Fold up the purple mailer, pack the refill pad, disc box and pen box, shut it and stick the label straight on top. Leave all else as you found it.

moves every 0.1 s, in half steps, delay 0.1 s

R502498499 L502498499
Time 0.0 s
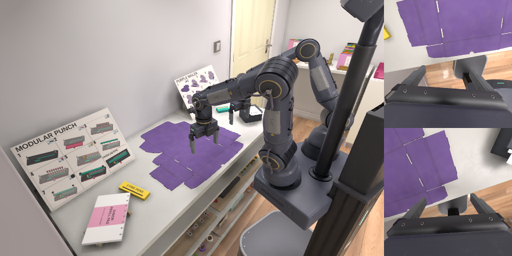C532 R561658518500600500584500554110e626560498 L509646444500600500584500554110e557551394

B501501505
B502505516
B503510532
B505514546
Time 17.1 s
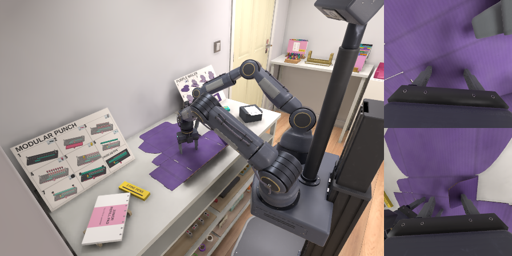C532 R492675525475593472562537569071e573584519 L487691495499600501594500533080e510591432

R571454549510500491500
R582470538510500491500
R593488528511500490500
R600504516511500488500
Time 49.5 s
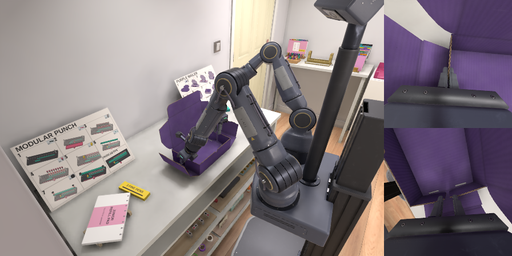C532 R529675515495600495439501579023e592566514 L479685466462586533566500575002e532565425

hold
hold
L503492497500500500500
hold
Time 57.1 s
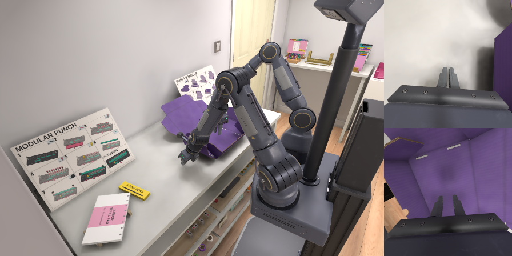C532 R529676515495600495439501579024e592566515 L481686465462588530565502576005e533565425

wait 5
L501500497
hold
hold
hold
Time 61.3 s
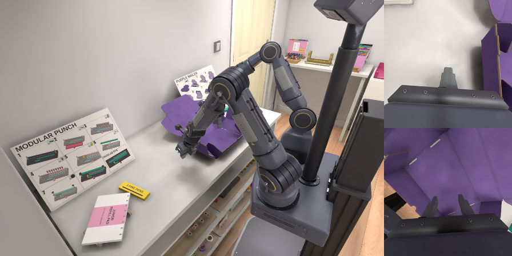C532 R530665522506600494467507594051e592565513 L481673464469590530576504565000e528560405

R508472550499534485500 L524402522487534498500
R507480554501536485500 L546432544487532498500
R508488556501536485500 L565464565489532497540
R508494556500534487500 L575488574488532495540
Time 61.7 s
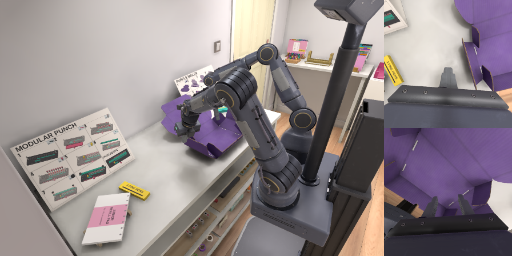C532 R531659533515598491495510599051e589568514 L486652469477593528590509543000e530556393

R508496558500536487500 L580496577487532498540
R508496556499536485500 L579500575487532498540
R508496556499534485500 L577502574489532497540
R508498556499534485500 L575508574489532497540
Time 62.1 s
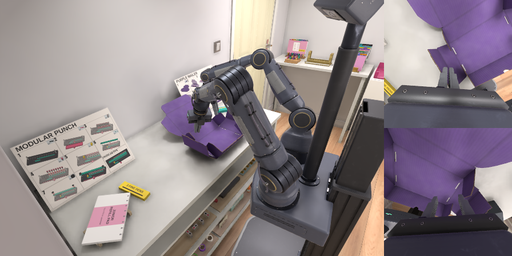C532 R532658546523596485523509597051e583574518 L502650486486596523598510519011e530558405

R509502554499536485500 L572520571487532498540e491534575
R512514549501536485500 L561548558487532498540e485542576
R516528537502536487500 L543578543489532497536e484550575
R516540511500534487500 L527596525489532497500
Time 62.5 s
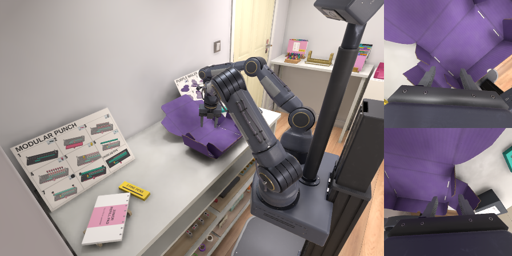C532 R534659558528593478549505587051e577584524 L517656501492598515599509493068e528565421

R516548493500532487500 L517602513489532497500
R514544485501520491500 L511600509489532497500
R511536484501508497460 L509592508489532497500
R508522485500500500460 L508570506489532497500
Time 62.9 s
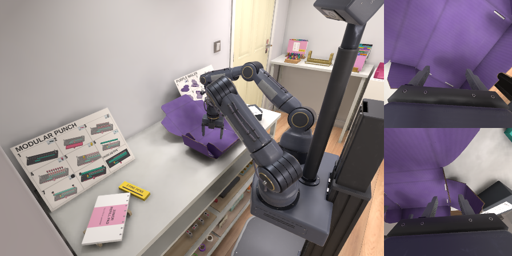C532 R537668559531591472567500574051e576590527 L522678506497600507595505469090e525578434

R504514486500500500460 L507552502489530497500
R500512487 L504532501493518498500
R501510489500500500460 L502516499
R501508491500498500465 L499512498
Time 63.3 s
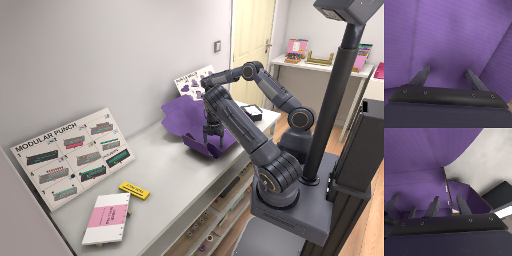C532 R538673556531591471568500573035e576589526 L523690507500600500587500450090e522587442

L499512498
L499512496500500500500
hold
hold
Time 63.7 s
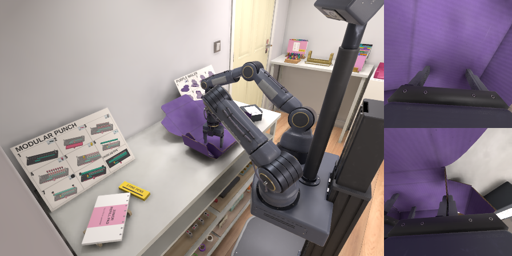C532 R538674556531591472567500574002e576589526 L523691507500600500587500450090e522588442

R491498490 L490512489
R481498479 L480512477
R465498465 L467514462
R456498455 L457512453
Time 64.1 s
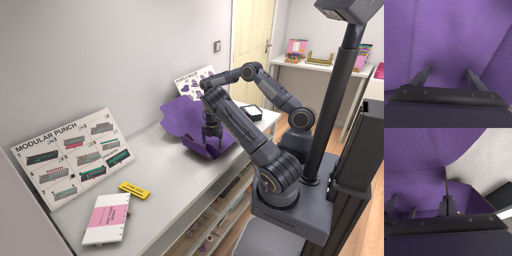C532 R535674553531591472567500574002e575590525 L521691505500600500587500450090e521588441

R450498449 L451512447
R447498446 L448512443500498500500
R446498444498498501500 L447512441
R446498444 L447512441
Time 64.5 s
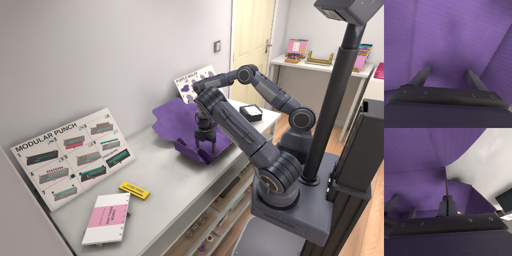C532 R524674543532591473567499574002e569592521 L510691495500600500587500451090e516585433

R449498447 L450512445
R453498452499498503500 L454512450
R511498507498500501500 L503500501
hold
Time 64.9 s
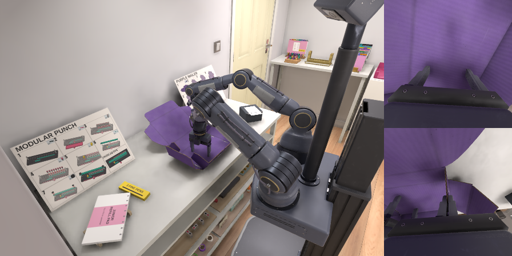C532 R515674535533591475566496575002e562595516 L504690489500600500587500451090e512584427

hold
hold
L501498497502500499500
R503500497503500503500 L501498497502500499460
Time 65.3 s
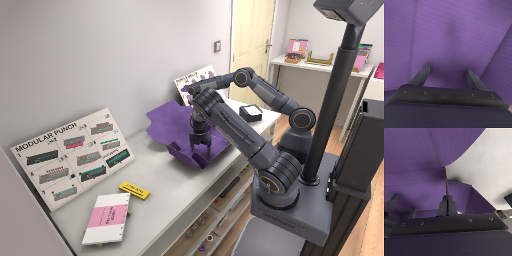C532 R518674537532591472567499575002e565594518 L504690489500600500587500451090e513584427

R508500493513500513500 L501498497500500500460
R515502487520500523500 L501498497500500500460
R518504486523500526500
R518506486523500526500 L500500500500500500460
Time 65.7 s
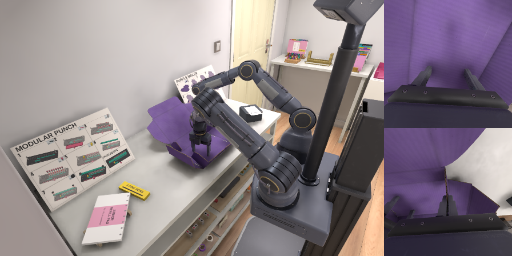C532 R520674536521596482567499574002e570584516 L504690489500600500587500451074e512584427

R517506486524500528500 L500500500500500500460
R517508486526500527500 L502500499500500500471
R515508487525500525500 L501498497
R515510487523500526500 L501492497
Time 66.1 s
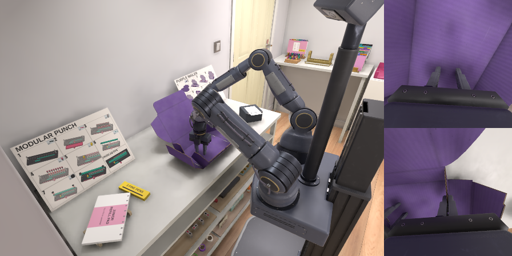C532 R524676533501600500567499574002e580571510 L504690489501600500587500451030e512584427

R513510487524500528500 L501470496502500499500
R513512487526498527500 L501444491
R511514488526498527500 L500424487504500499500
R511516488526500527500 L500412487
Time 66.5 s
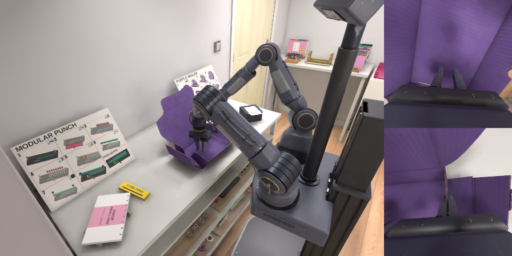C532 R527679530481597517567500574002e585563503 L504682488501600501587500451024e513580424

R511516488523500526500 L499410484501500497500
R510514491521500525500 L496418474501500497500
R503506495513500515500 L484440452501500497500
R499500498 L474464433503500497500
